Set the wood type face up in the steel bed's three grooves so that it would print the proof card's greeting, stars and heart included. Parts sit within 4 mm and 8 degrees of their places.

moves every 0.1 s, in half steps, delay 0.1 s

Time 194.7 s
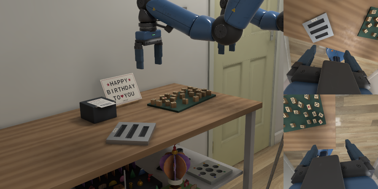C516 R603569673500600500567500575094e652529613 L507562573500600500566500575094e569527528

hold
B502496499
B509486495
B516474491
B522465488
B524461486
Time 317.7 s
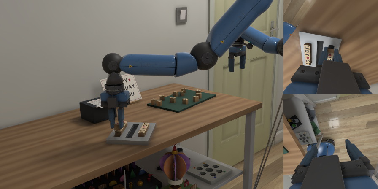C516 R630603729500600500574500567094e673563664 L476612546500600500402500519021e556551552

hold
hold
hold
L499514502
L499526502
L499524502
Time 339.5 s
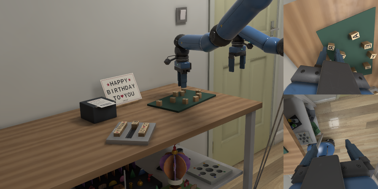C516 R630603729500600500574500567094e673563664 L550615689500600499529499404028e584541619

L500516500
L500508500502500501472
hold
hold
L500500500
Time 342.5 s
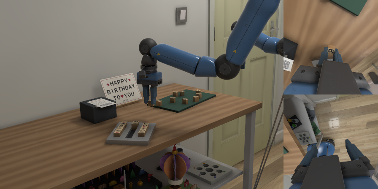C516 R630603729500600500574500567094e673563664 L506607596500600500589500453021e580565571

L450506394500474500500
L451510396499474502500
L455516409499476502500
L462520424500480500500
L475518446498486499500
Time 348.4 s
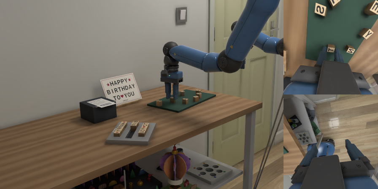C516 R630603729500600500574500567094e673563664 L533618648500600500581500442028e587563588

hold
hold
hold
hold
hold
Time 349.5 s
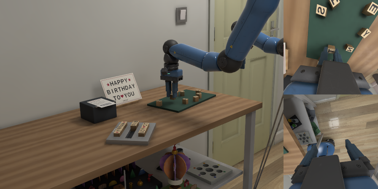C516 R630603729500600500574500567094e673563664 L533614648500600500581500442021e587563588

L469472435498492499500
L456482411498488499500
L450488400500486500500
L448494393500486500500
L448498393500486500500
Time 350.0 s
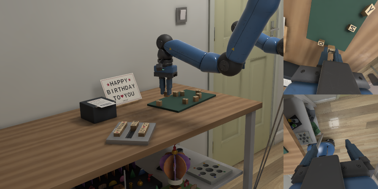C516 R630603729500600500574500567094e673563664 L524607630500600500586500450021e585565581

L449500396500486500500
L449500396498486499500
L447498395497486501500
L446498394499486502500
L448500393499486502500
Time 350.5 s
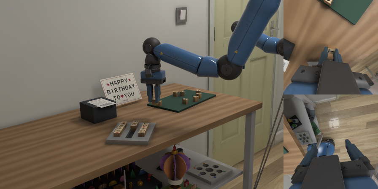C516 R630603729500600500574500567094e673563664 L510607600500600500592500462021e582566571

L448502393498486499500
L447504395498486499500
L449508398499486502500
L457516409499486502500
L464520425500488500500
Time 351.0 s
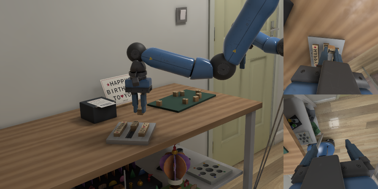C516 R630603729500600500574500567094e673563664 L495608571500600500597500475021e573563562

L475520448500492500500
L485518471
L492510486497498501500
hold
hold
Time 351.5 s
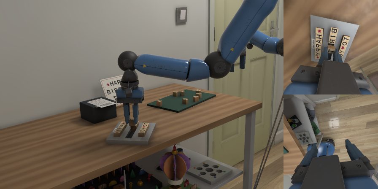C516 R630603729500600500574500567094e673563664 L489613558500600500598500481021e568560557

hold
hold
L502514501
L501526503
L501524503
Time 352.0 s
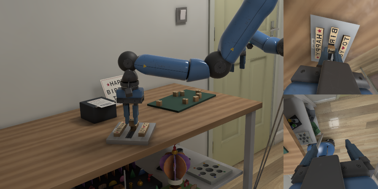C516 R630603729500600500574500567094e673563664 L489614558500600500598500481021e568560557

L500516500
L500516500
L500514500
L501510503
L500506504
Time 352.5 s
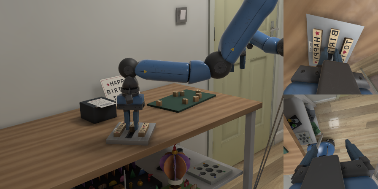C516 R630603729500600500574500567094e673563664 L489619558500600500598500481021e569561557

hold
hold
L502500501
hold
L502500501500500500510
L500500500500500500507
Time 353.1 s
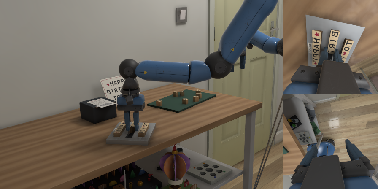C516 R630603729500600500574500567094e673563664 L489620559500600500598500482021e569561558

hold
hold
L500496500
L500480500
L504462506500502500500
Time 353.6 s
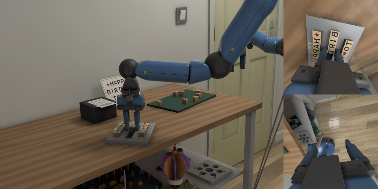C516 R630603729500600500574500567094e673563664 L489620559500600500598500482028e569561558

L516458532500510500500
L532464563500520500500
L544472589500528500500
L551480604500532500500
L554488608501534498500
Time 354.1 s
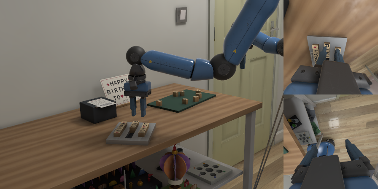C516 R630603729500600500574500567094e673563664 L495610571500600500595500468028e574563562

L554492608501534498500
L554494608503534499500
L553496609502532501500
L553496609500532500500
L553496609501534498500
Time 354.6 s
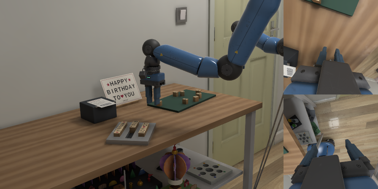C516 R630603729500600500574500567094e673563664 L510608602500600500580500440028e582566571

L553496609501534498500
L554498608500532500500
L554498608502532501500
L553496609503532499500
L551496609503532499500
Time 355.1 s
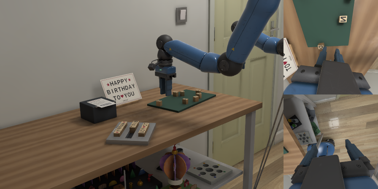C516 R630603729500600500574500567094e673563664 L527607635500600499554500416028e585565582

L554500608500534500500
L553504609500534500500
L552506607503532499500
L546510594503528499500
L539514579500524500500
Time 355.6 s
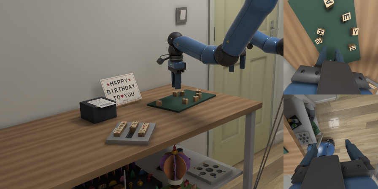C516 R630603729500600500574500567094e673563664 L541608665500600500526500403028e586558598

L527514555500518500500
L515512533502512501500
L507508515
hold
hold
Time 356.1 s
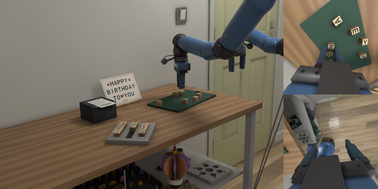C516 R630603729500600500574500567094e673563664 L547612676500600500513500401028e587553607

hold
L499514497
L499530497
L501532498
L500524500
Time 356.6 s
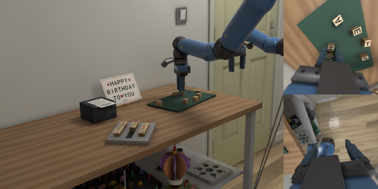C516 R630603729500600500574500567094e673563664 L547616676500600500514500401028e587553607

L500516500
L500508500500500500472
hold
hold
hold
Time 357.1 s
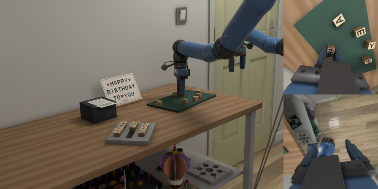C516 R630603729500600500574500567094e673563664 L546619676500600500514500401028e586553607

hold
hold
L500498500
L500486500
L500472500
L500464500
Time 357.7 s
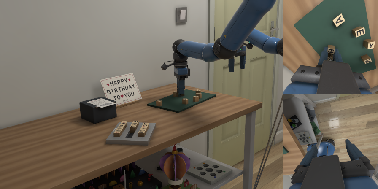C516 R630603729500600500574500567094e673563664 L546618676500600500514500401021e586553607

L498460493500498500500
L487464467500490500500
L471474436501482498500
L458484412501474498500
L454488402498470499500
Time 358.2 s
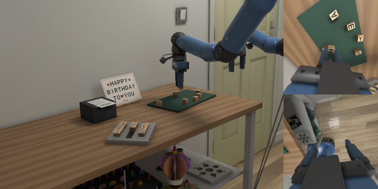C516 R630604729500600500574500567094e673563664 L543609669500600500521500402021e586556601

L451492396498470499500
L451496396500472500500
L451498396499470502500
L451500396497470501500
L450500398498470499500
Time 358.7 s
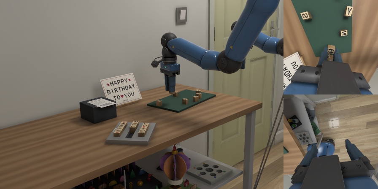C516 R630603729500600500574500567094e673563664 L530607641500600501548501412021e586564585

L450500398498470499500
L451500396500470500500
L451500396500470500500
L451500396497470501500
L450498398497470501500
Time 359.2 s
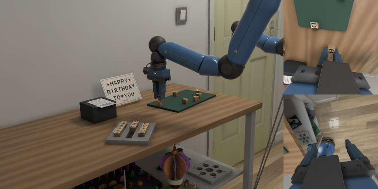C516 R630603729500600500574500567094e673563664 L516607612501600501571500430021e584566574

L450500398500470500500
L450500398500472500500
L450500398497472501500
L451502396497470501500
L451506396499470502500
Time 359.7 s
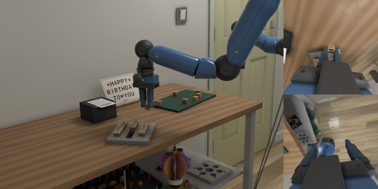C516 R630603729500600500574500567094e673563664 L502607584500600500588500452021e578565566

L452510401500470500500
L458516412500474500500
L465520427499478502500
L477518449497484501500
L486514469498490499500
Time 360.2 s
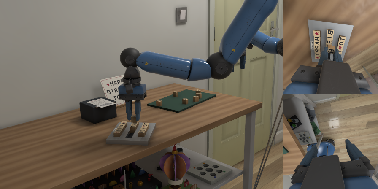C516 R630603729500600500574500567094e673563664 L490611558500600501597500477021e569561557

L492508486
L499502497
L500498500499500502500
hold
L502500501
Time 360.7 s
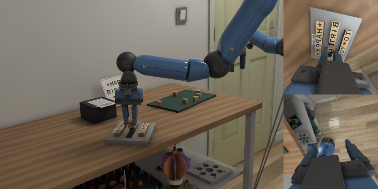C516 R630603729500600500574500567094e673563664 L488613554500600500598500481021e567560556

L502502501
L500514500
L499524502
L502524501
L500518500
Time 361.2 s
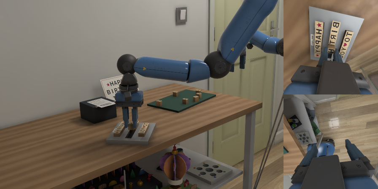C516 R630603729500600500574500567094e673563664 L488616554500600500598500481021e568560556

L500516500
L500514500
L501510503
L502506505
hold
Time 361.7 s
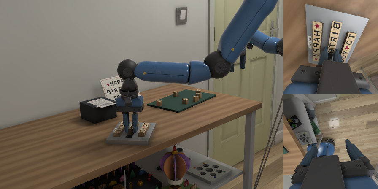C516 R630603729500600500574500567094e673563664 L488620554500600500598500481021e568560556

hold
hold
L502502501501500498510
L502502501501500498507
hold
hold
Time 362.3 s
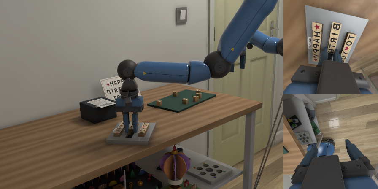C516 R630603729500600500574500567094e673563664 L488620554500600500598500481021e568560556

hold
hold
L500488500
L500468500
L504456517500504500500
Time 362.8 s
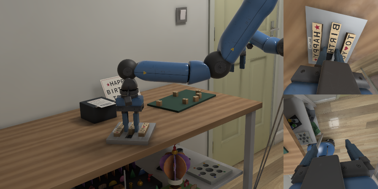C516 R630603729500600500574500567094e673563664 L488619555501600500598499481028e568560556

L517456547500510500500
L527464576500514500500
L533474600500516500500
L538484610500518500500
L537490612500520500500
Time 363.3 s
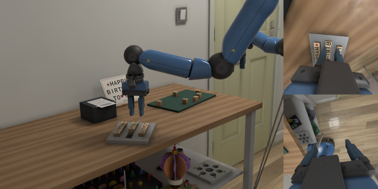C516 R630603729500600500574500567094e673563664 L494609573500600500595500470028e572562562

L537494612502520501500
L538496610503520499500
L540496611501518498500
L539496613500518500500
L539498613500520500500
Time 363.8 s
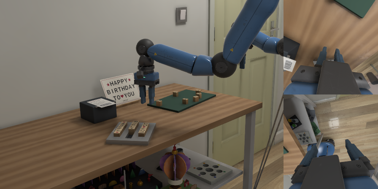C516 R630603729500600500574500567094e673563664 L505608605500600500588500453028e577564572

L537500612501520498500
L534504602503518499500
L531512588502516501500
L523518569502512501500
L515518544502508501500
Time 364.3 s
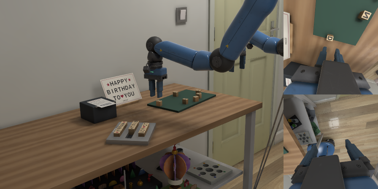C516 R630603729500600500574500567094e673563664 L515609632500600499579500438028e578561584

L509512522
L504506508500502500500
hold
hold
hold
hold
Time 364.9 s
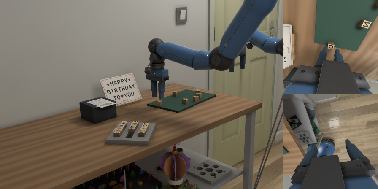C516 R630603729500600500574500567094e673563664 L516612637500600500577500436028e578560587

L500514500
L500528500
L500530500
L500526500
L500518500
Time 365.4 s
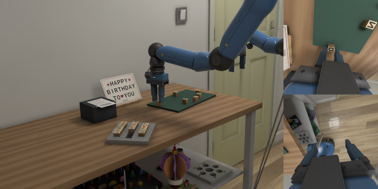C516 R630603729500600500574500567094e673563664 L516617637500600500577500436028e578560587

L501508498
L501502498
hold
L500500500500500500472
hold
hold
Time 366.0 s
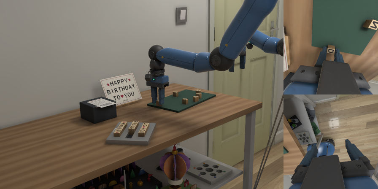C516 R630603729500600500574500567094e673563664 L516619637500600500577500436028e578560587

hold
L500496500
L500484500
L500472500
L500464500
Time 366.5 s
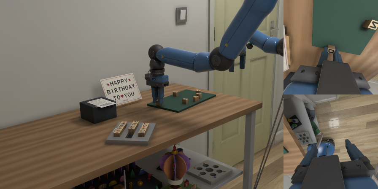C516 R630603729500600500574500567094e673563664 L516619637500600500577500436021e578560587

L500458494500498500500
L490462469501494498500
L481472437501490498500
L472482415500486500500
L467488400500484500500
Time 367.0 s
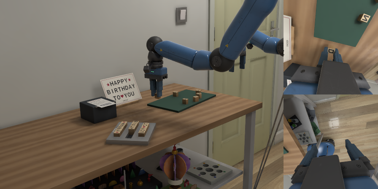C516 R630604729500600500574500567094e673563664 L514608630500600500580500440021e578561583

L466494396500482500500
L466498396498484499500
L466500396498484499500
L466500398499484502500
L466498398499482502500
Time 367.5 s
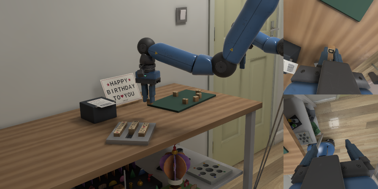C516 R630603729500600500574500567094e673563664 L505607602501600501588500453021e577564572

L464498397498482499500
L465500395498484499500
L466500398499484502500
L468504398499484502500
L467508400500484500500
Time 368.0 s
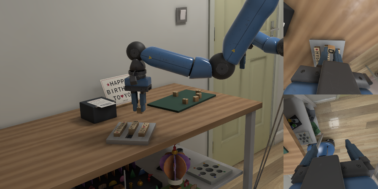C516 R630603729500600500574500567094e673563664 L495607573500600501595500468021e573563562

L472516410500486500500
L476522427498488499500
L482522451497490501500
L492516471499494502500
L497508486
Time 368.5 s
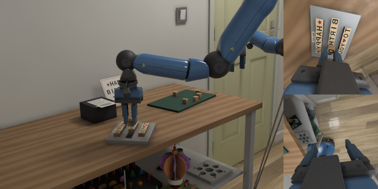C516 R630603729500600500574500567094e673563664 L487612551500600500598500480021e567560555

L499502497
hold
hold
L500512500
L502526501
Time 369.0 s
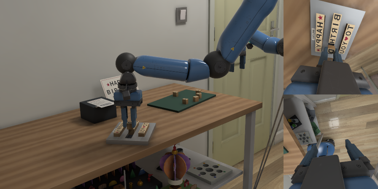C516 R630603729500600500574500567094e673563664 L487613549500600500598500481021e567559554

L502524501
L499518502
L500516500
L500514500
L501510503
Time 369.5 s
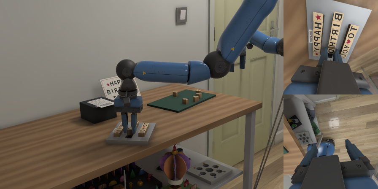C516 R630603729500600500574500567094e673563664 L487619549500600500598500481021e567560554

L502506507
hold
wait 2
L500500500500500500510
L500500500500500500507
hold
